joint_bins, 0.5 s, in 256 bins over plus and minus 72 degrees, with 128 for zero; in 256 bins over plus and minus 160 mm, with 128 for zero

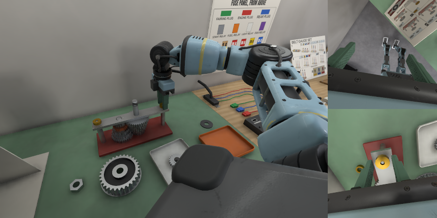R joints 141 73 -116 92 -83 89 -44, 477 -501 134, 1 -1 -100, -88 48 -1, 39. L joints 5 144 44 95 141 -94 37, 425 261 398, 0 0 -100, 0 -100 0, 110. Torso joints 427. Base. Head -54 36. Camera 155 -71 492, 48 -65 -58, -81 -59 0

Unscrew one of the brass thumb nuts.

130 128 126 128 129 127 234 90 128 128 128 128 128 128 128 255 128 128 128 128 128 128
